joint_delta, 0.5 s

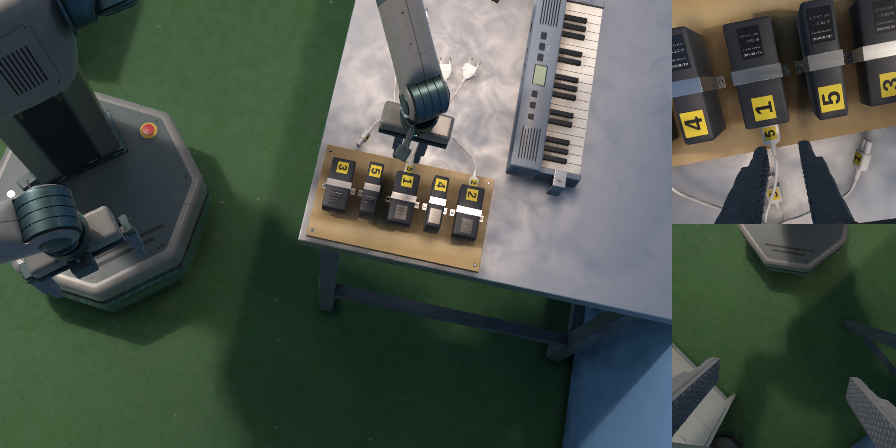R joints 119 13 -93 96 -62 91 -98, 523 25 1151, 0 0 -100, 0 100 0, 128. L joints -37 113 6 94 109 -58 145, 491 628 868, -1 0 -100, -67 -74 1, 31. Torso joints 670. Camera 965 172 2430, -25 16 -95, 47 88 2

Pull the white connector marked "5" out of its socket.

R500500500500501500500500 L470511521475517509504500
